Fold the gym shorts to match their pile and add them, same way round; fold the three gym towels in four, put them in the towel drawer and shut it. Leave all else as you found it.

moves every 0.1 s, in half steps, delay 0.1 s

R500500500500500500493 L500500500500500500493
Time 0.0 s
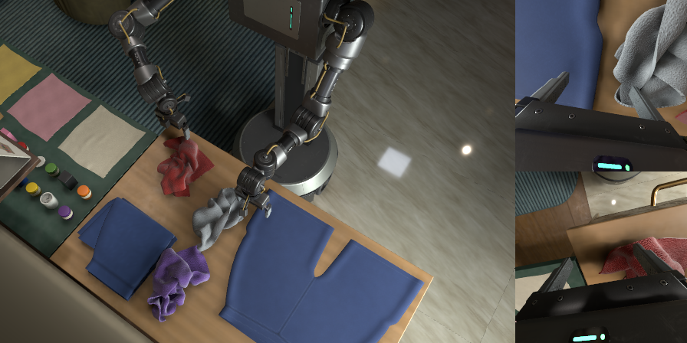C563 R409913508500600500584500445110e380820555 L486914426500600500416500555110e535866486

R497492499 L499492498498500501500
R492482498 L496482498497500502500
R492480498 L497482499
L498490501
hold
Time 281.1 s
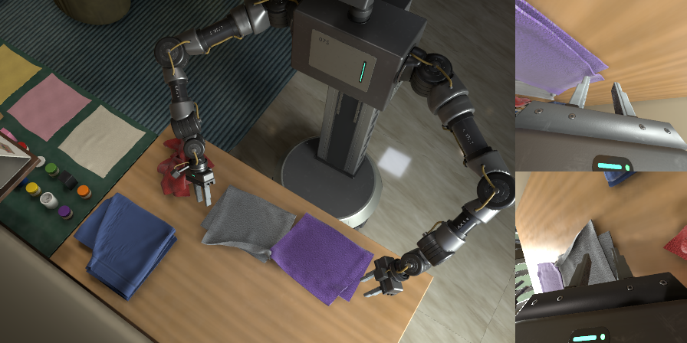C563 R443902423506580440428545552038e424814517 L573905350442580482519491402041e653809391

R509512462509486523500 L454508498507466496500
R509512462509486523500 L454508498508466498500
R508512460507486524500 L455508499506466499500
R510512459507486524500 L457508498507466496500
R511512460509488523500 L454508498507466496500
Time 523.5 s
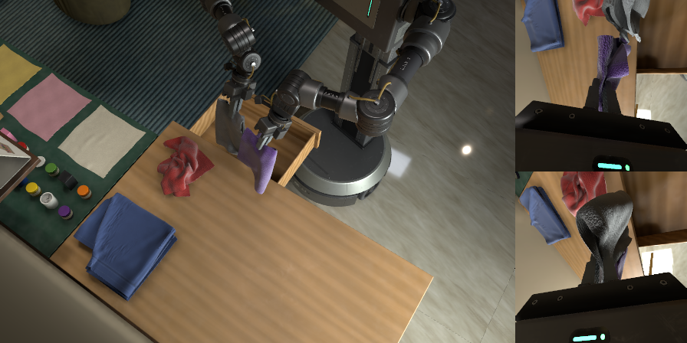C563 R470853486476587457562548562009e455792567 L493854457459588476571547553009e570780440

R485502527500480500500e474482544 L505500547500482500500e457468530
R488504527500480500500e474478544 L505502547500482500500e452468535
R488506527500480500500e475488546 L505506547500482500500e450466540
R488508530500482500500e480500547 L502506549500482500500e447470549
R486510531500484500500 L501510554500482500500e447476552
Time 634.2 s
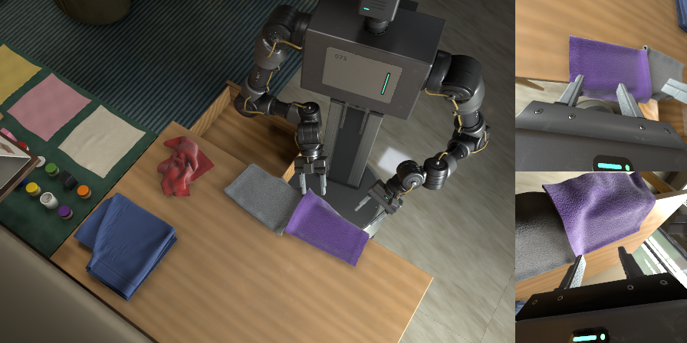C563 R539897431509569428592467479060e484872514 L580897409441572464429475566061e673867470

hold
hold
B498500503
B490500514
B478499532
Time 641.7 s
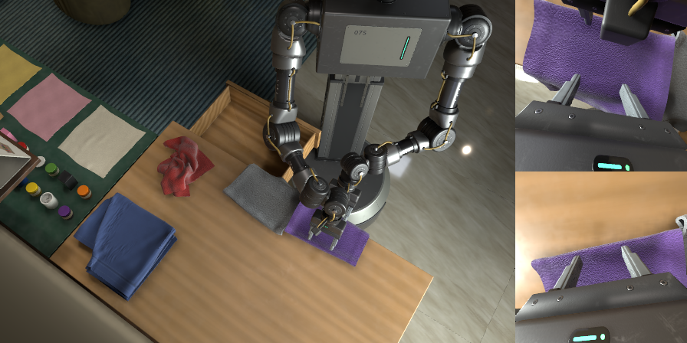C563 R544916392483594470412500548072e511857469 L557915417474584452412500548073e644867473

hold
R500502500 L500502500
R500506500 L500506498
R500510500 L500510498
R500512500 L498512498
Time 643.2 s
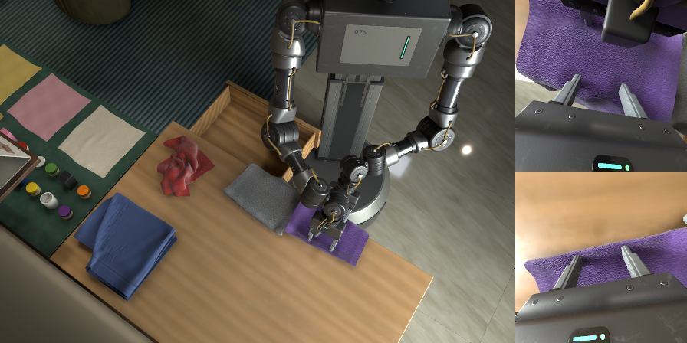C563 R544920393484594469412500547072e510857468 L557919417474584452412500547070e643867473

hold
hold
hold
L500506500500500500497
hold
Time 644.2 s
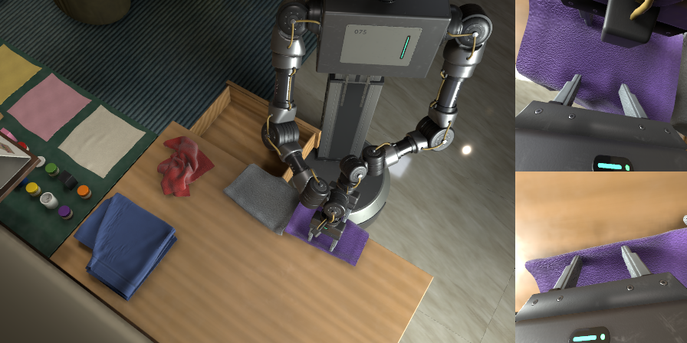C563 R544919392484594469412500547072e510856467 L557919416474584452412500547069e642867473

R493506484 L493506482500502498503
R491506484 L493506482
R491506484 L495506482500500500500
R491506484 L495508484500498500497
R493506488 L497508488
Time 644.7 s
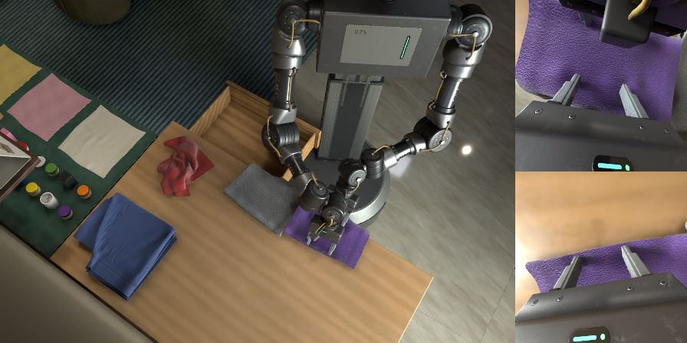C563 R543920388484594470412500547072e510854465 L555919413474584451412500547070e640866471

R496506492 L497506490
hold
R498506496
hold
hold
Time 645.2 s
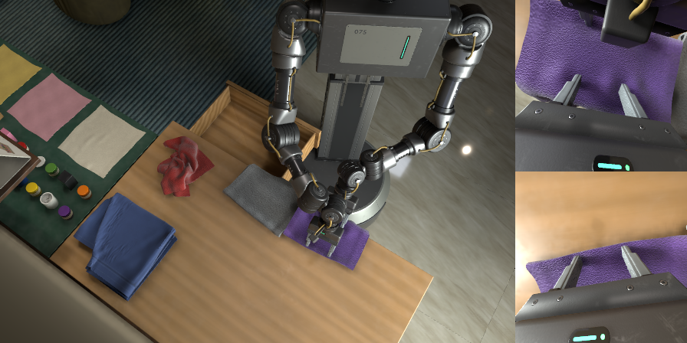C563 R542920388484594470412500547072e510854464 L555919412475584451412500547069e639866471

L500508496502500500503
hold
hold
L500506498
hold
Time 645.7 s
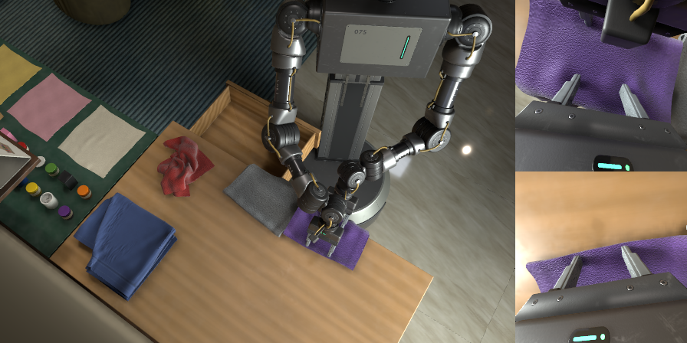C563 R542920388484594470412500547072e510854464 L555919412474584452412500547072e639866471

hold
hold
hold
hold
hold
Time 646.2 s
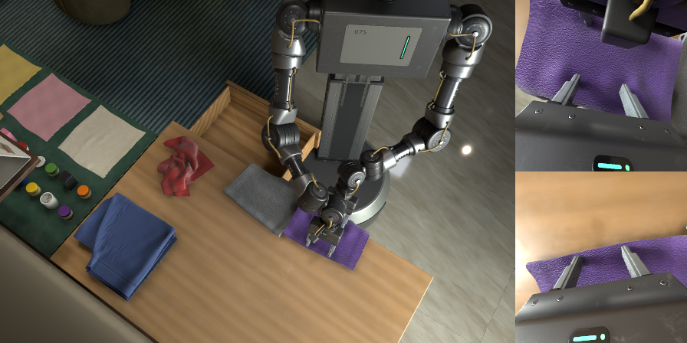C563 R542920388484594470412500547072e510854464 L555919412474584452412500547072e639866471

R494506500500500500490 L496506500500500500491
R492506502500500500490 L494506500500500500490
R488506503500500500490 L490506503500500500490
R488506505500500500490 L490506505502500500490
R486506505502500500490 L490506505502500500490
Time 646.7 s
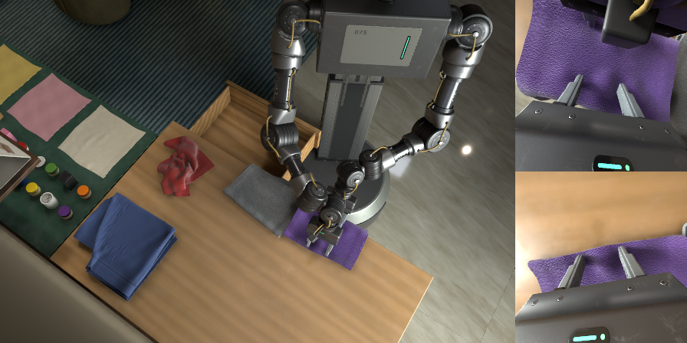C563 R541920388484594469412500547052e509854465 L554919412474584452412500547062e638866471

R488506507502500500490 L488508505500502500490
R488506507502500500490 L490506505500500498490
R490506505500500500490 L490506507502500498490
R490506505 L492508504502500500490
R490506505500500500490 L490506505500500500490
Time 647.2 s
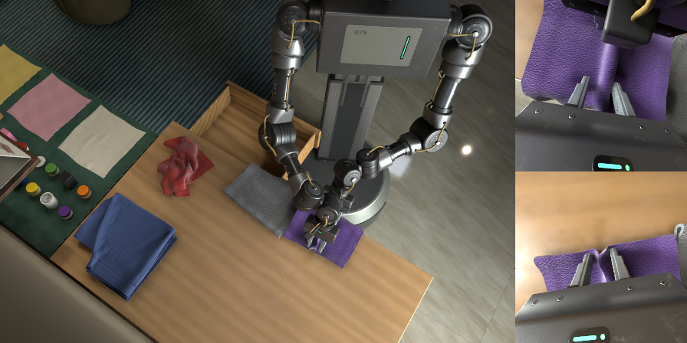C563 R538920389484594469412501547026e507855466 L551919413474584452412500547033e636865471

R488506507 L490506505500500500490
R488506505502500500492 L488508507502502500490
R488506505 L490508505502500500492
R488508505502500500491 L490506505502500500490
R488508507 L490506505500500500492
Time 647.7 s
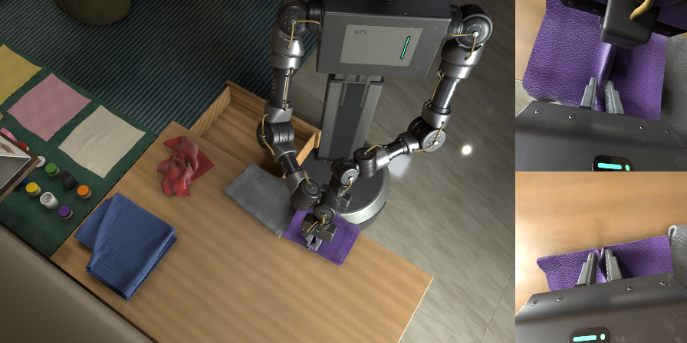C563 R536919390484594469412501547014e505856468 L549919415474584452412500547012e634865471

R488508507 L490508507
hold
hold
hold
L498508502502502500490
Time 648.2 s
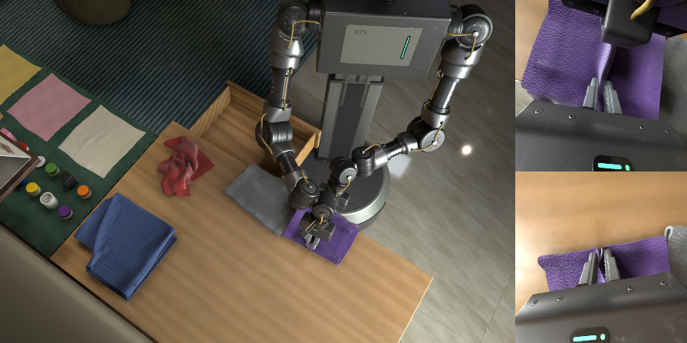C563 R536919391484594469412501547014e505856469 L548919415474583451412500547012e634865471

hold
hold
hold
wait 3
Le501494488
Le506486470
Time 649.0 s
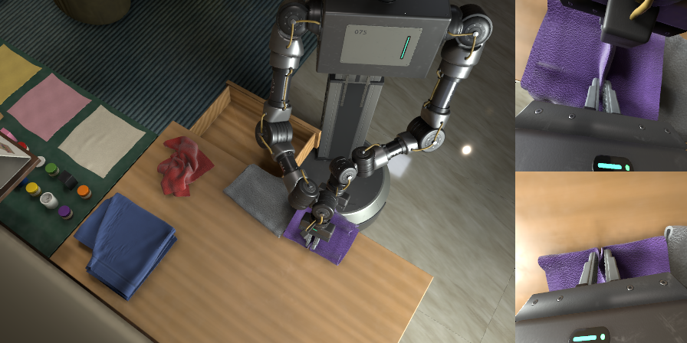C563 R536919391484594469412501547014e504856469 L548919415474583451412500547008e634864470

L498508500e509478455
Le507474451
Le503470452
Le499468452
Le495464452
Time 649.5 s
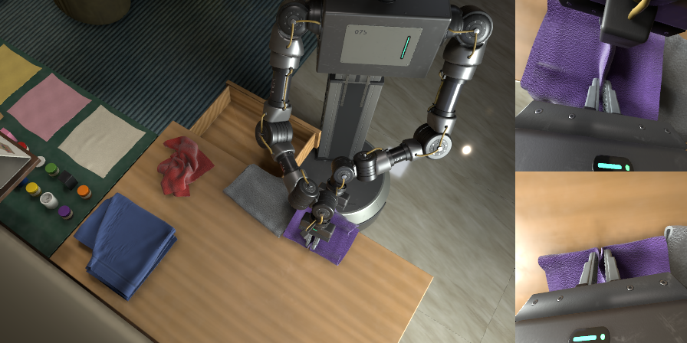C563 R536919391484594469412501547014e504856469 L548919415474583451412500547008e636857458

Le491462452
L500506500e490464461
Re491486484 Le491480479
Re484474471 L500508500
Re482468465
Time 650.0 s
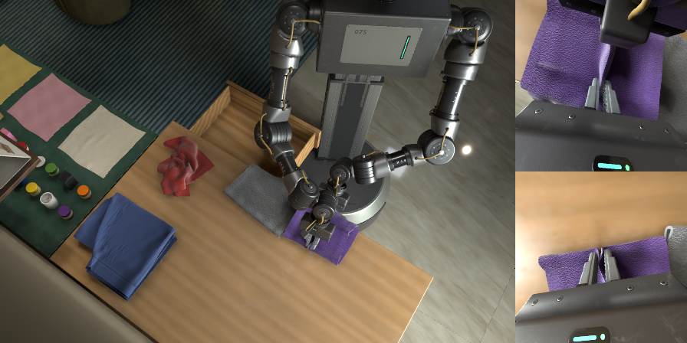C563 R536919391484594469412501547014e503853466 L548919415474583451412500547008e634850450

Re484464463
Re486462463
R496508500502500500500e488460463
Re490458463
Re494456462
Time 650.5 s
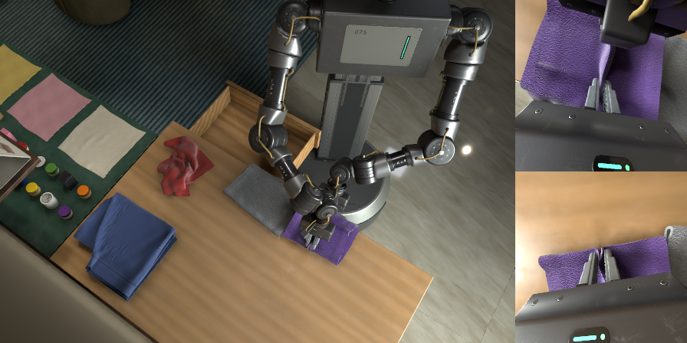C563 R536919391484594469412501547014e499844456 L548919415474583451412500547008e635850450

Re496456464
Re500456466
Re502454466
Re506456468
Re508456469
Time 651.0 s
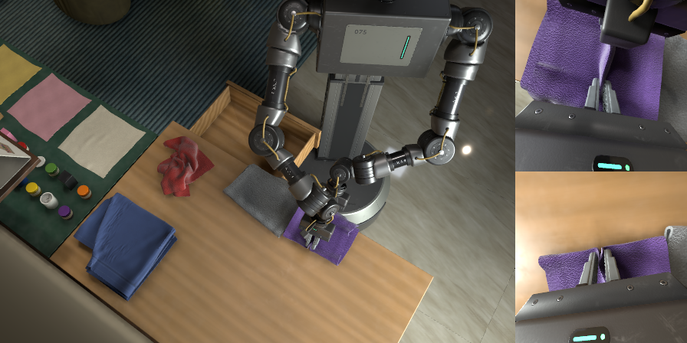C563 R536919391484594469412501547014e499832448 L548919415474583451412500547008e634850450

Re512454469
Re514456471
Re516456473
Re522456473
R496504502e523460477 L500504500
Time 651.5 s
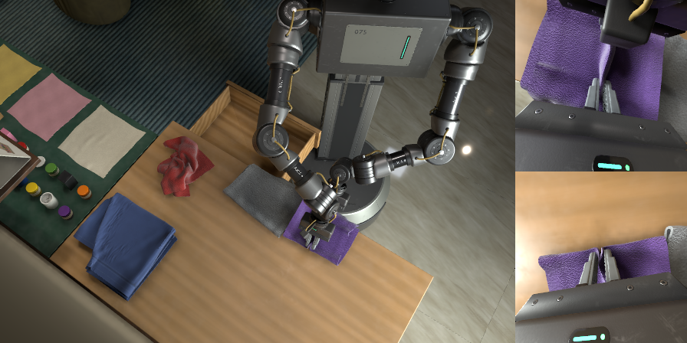C563 R536919391485594469412501547014e502820440 L548919415474583451412500547008e635850450

R496496502e511472485 L500496500
R496486502 L500486500
R496474502502500500490 L498472502
R494464502502500502494 L496462504
R494454504500502502495 L492454506502502502500
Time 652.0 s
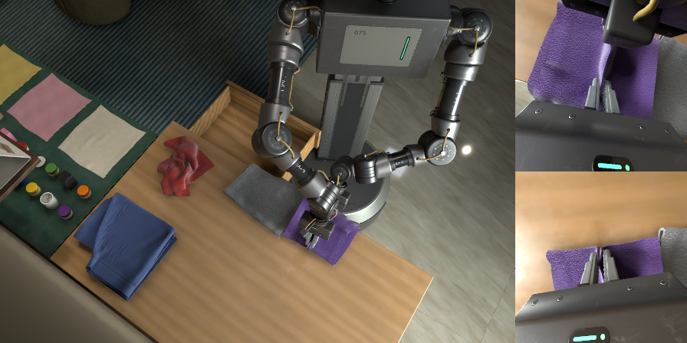C563 R534913391484594470412500547009e502813437 L547912416474584452412500548008e635851450

R490450509502504504495 L489452511
R485450513502504506500 L485452513502504504500
R479452513502504506500e487460491 L481452513502504506500e490502507
R473456518502504506500e484460493 L479456513502506506500
R471456518504506506500e484464495 L475456517504506506500
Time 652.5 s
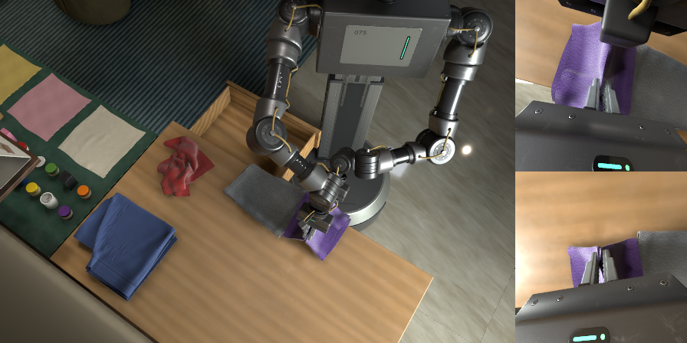C563 R530902395479594472413496549009e497804436 L543901418469584454414496551008e634852452

R471458520506506508500e490466495 L473458520504508508500
R471458520507508510500e500462492 L471458520504510508500
R469460522507508512500e507454490 L471462520505510510500
R469462522507508512500e509450489 L469464522507512510500
R465464524507510514500e515448489 L467466522507512512500
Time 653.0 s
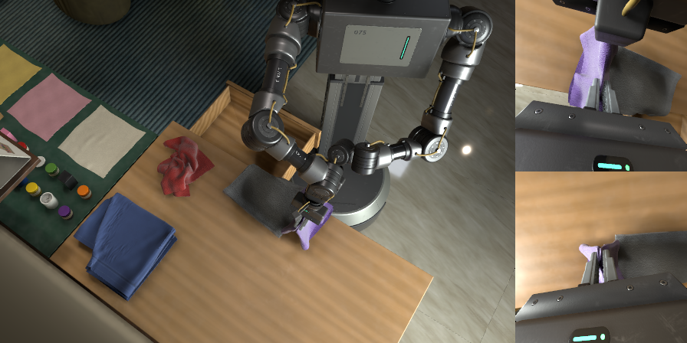C563 R522890401470593479417486555009e496793434 L535890424459583462420487558008e629854456

R463468524509510514500e518456491 L465470524509514512500
R463474524509510516500e522460493 L467476524509514514500e488494499
R467480522509510516500e524466493 L469482522507512514500e494494494
R475486517507508514500e522476495 L477488517507510512500e498498496
R483490513506506508500e512484497 L485492511504508508500
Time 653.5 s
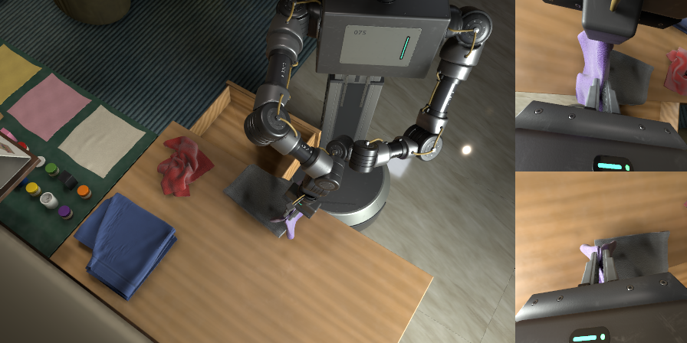C563 R514885406459590487424474559009e500784432 L528885429448580471427476564008e625853456

L492494506
R496498502
R500500500500500502500
R500500500
hold
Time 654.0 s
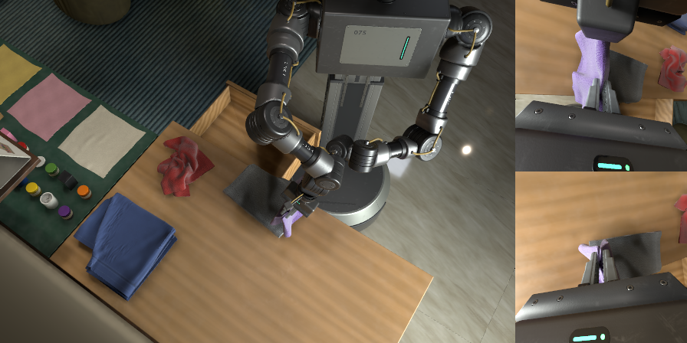C563 R513884407457590488425472559009e501782432 L527884430447580472428474565008e625853456

R500500500500502502500
R500500502 L502502502
R500502502
hold
hold
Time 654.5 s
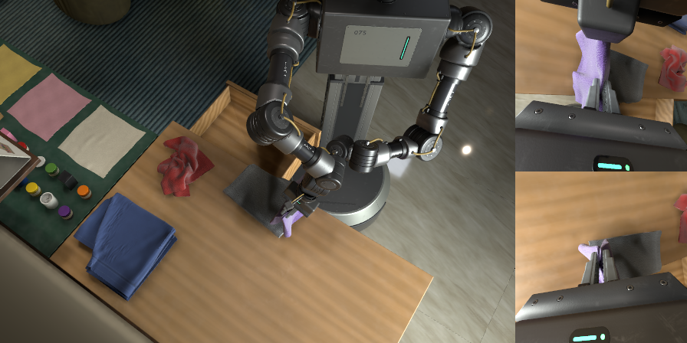C563 R513884407457590489425471560009e501783432 L527885430447580472428474565008e625853456

hold
hold
hold
hold
hold
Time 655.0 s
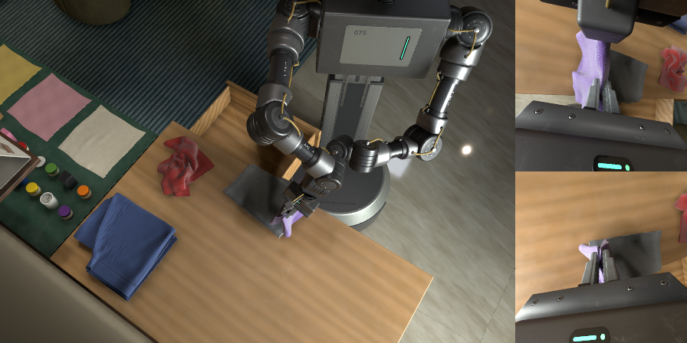C563 R513884407457590489425472560009e501783432 L527885430447580472428474565008e625853456

hold
hold
R492502504 L494502504
R484506509 L490506509502502502500
R477514515502500504500 L485512511
R475520515 L483520513502502502500
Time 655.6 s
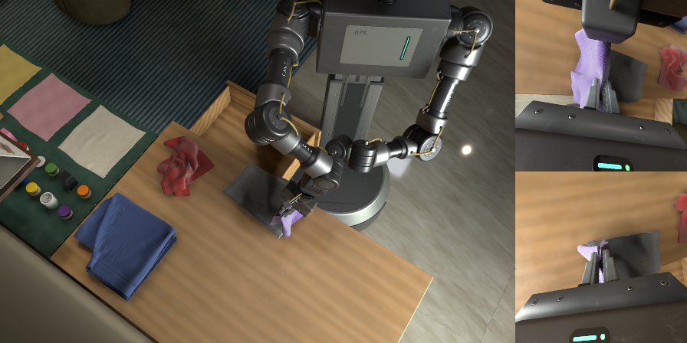C563 R510886409456589489425470559009e499784432 L525887432446580473429474565008e625853456

R477530515 L483528513
R481536513500502502500 L485534511
R488536507 L492536506500502502500
R500530500 L502530500
R521520487 L521522487
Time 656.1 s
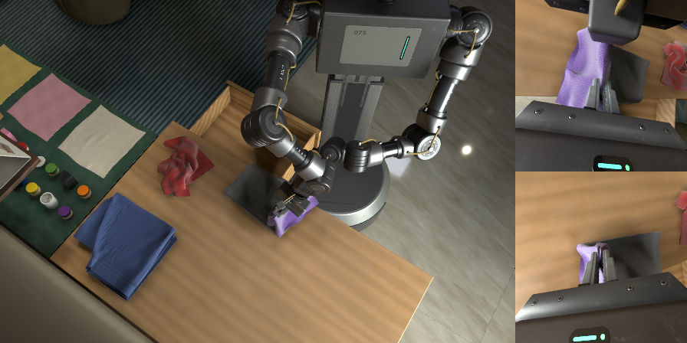C563 R506894411456589490426470560009e498790433 L522894433445580474429473565008e626854457

R539512476 L539512478
R546510471 L547510473
R545512473 L545512473e539500488
R539514476 L539516476e535498488
R535518478 L535518478e534500492
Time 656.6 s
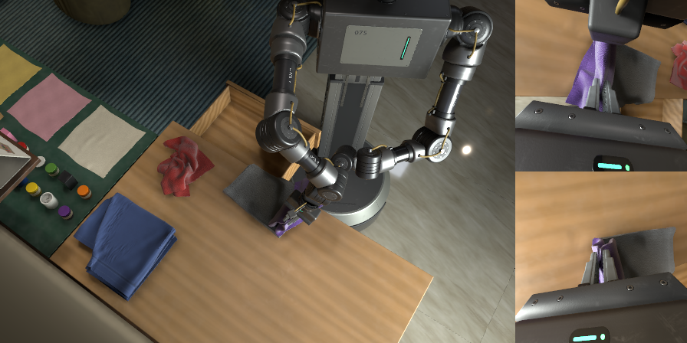C563 R517898404455589490426470560009e509794431 L533898426445579474429473565008e635855455

R535520478 L533520480e532502496
R535520476 L533520480e530502496
R537522476 L533522480e528502498
R535524478 L531524482e528502498
R533526480 L527526482e526502500
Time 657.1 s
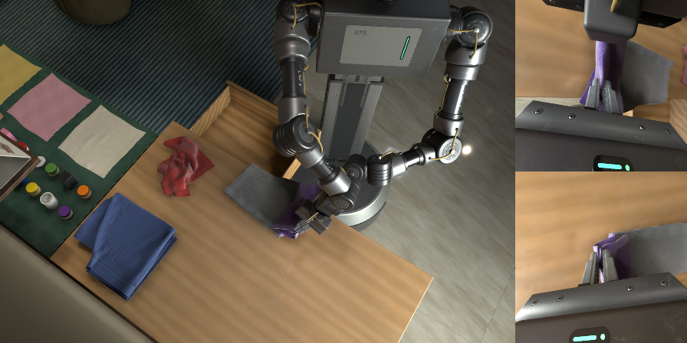C563 R526903398455589490426470560009e522801432 L541904421445579474429473565008e643855454

R529530482 L527530484e524502501
R527532482 L527534484e522502503
R525536485e541546518 L527536484e520502503
R523532485e537550520 L523534487e516502503
R519530487e537548522 L519530489e514502503
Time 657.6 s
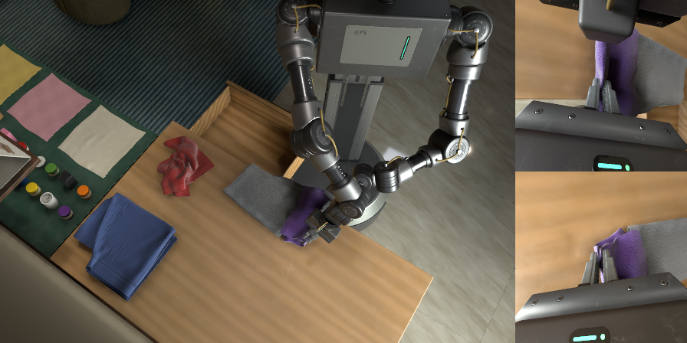C563 R533912394456589490426470560009e533812436 L548912417445579474429473565008e648856454

R513524489e537536522 L516522491e510500501
R510518493e531528520 L512516493
Re517516513
L504504500
hold
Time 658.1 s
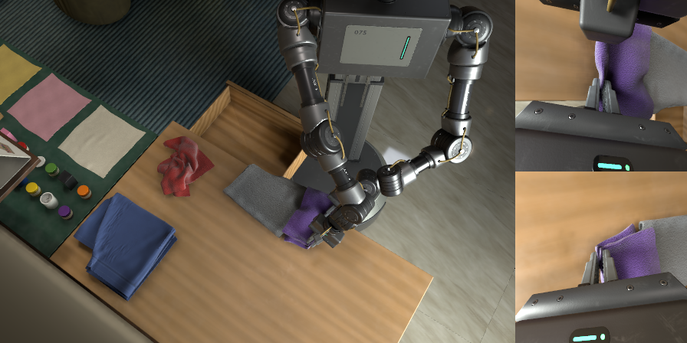C563 R535915392455589490426469560009e540818439 L550916415445579474430472565008e650856455

hold
R500502500
hold
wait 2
R500502498498500498500 L502502498500498498500
L504502498
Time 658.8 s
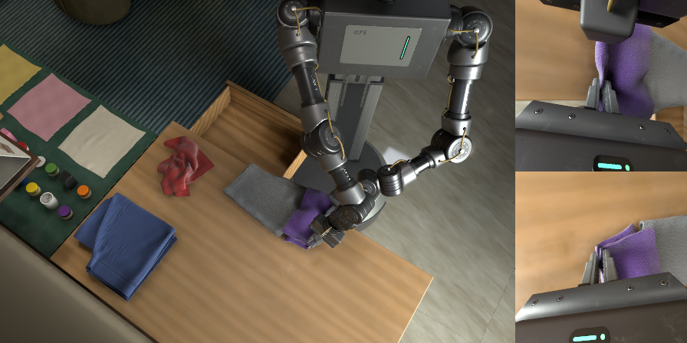C563 R535916392456589489426470560009e539818439 L550916415445579473429473565008e650856455

R502502498498498496500 L506502498498500496500
L506502496498500496500
L506500496
R502502498500500498500 L506500498500498498500
L504502498
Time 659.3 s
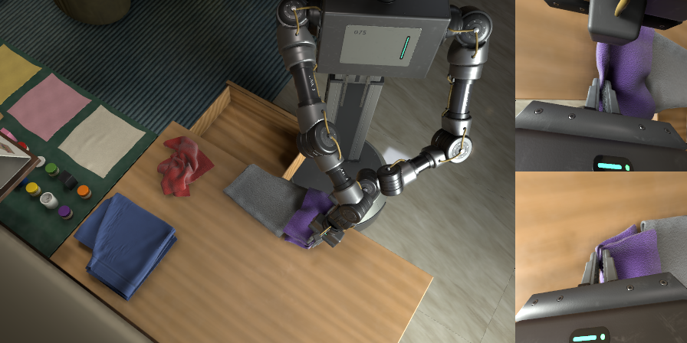C563 R536916392457589488425472559009e537817438 L551916414447580472428475565008e650856455

hold
R500502498498500498500
hold
hold
R500502498500500498513 L500502500500500498514
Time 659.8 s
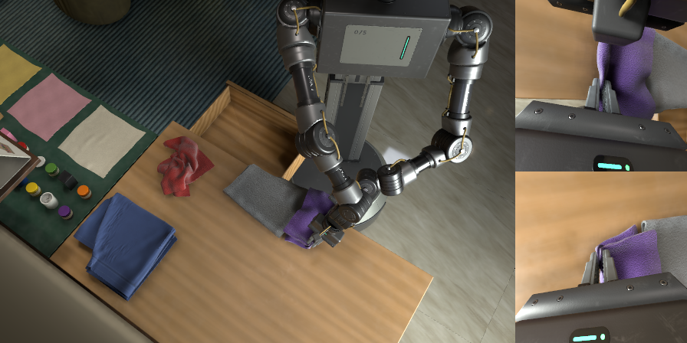C563 R536916392457590487424473560009e536817438 L552916414447580472428475564008e650856455

hold
hold
R500502500
hold
hold
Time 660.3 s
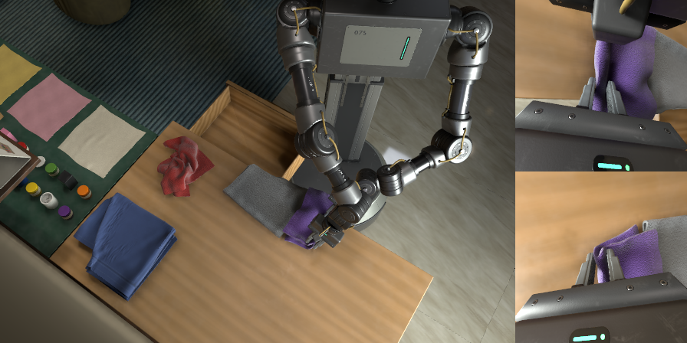C563 R536916392458590487424473560022e535817438 L552916414448580472427475564022e650856455

L500498500
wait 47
L498500500
hold
hold
R502496498498498496507 L502496498498498498508
